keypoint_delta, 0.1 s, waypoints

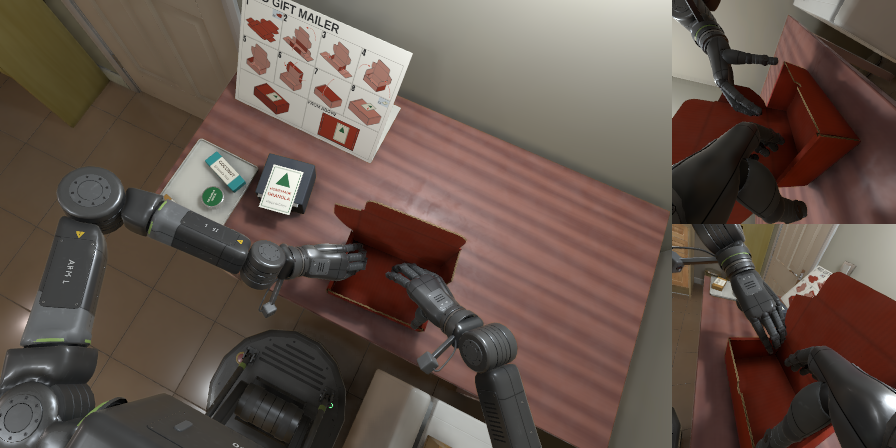R 152 868 94, -27 96 5, -41 -16 90, 96, tips 15 -12 123, 21 105 124, 4 106 125, -13 107 121, -27 101 104. L 13 900 193, 24 84 48, -95 10 30, 82, tips 15 -2 124, 21 -101 126, 4 -97 126, -12 -95 122, -27 -90 109. Base. Camera 1870, 1 96 29, 100 -1 0

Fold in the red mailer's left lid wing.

R483501509535503507504508491t500500500i500500500m500499500r500500500l499503498 L487476509486522467514505472t500514499i500495499m500492500r500492500l500488494 B500500500
